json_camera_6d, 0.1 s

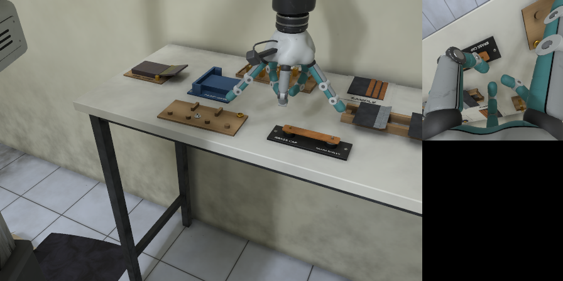R 155 -89 789, 3 82 57, 27 -56 79, 30, tips 0 -23 133, 109 -35 133, 14 18 133, -14 18 133, -111 -36 131. Base. Camera 1329, -2 -82 -57
{"arm": {"position": [0.155, -0.089, 0.789], "rotation": [-0.963, -0.130, 0.234, 0.266, -0.556, 0.787], "gripper": 0.030, "thumb": [0.000, -0.023, 0.133], "index": [0.109, -0.035, 0.133], "middle": [0.014, 0.018, 0.133], "ring": [-0.014, 0.018, 0.133], "little": [-0.111, -0.036, 0.131]}, "base": [0.000, 0.000, 0.000]}

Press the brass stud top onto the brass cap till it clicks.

{"arm": {"position": [0.117, -0.105, 0.812], "rotation": [-0.993, -0.044, 0.107, 0.113, -0.573, 0.812], "gripper": 0.030, "thumb": [0.000, -0.022, 0.133], "index": [0.113, -0.036, 0.129], "middle": [0.014, 0.018, 0.133], "ring": [-0.014, 0.018, 0.133], "little": [-0.113, -0.036, 0.130]}, "base": [0.000, 0.000, 0.000]}
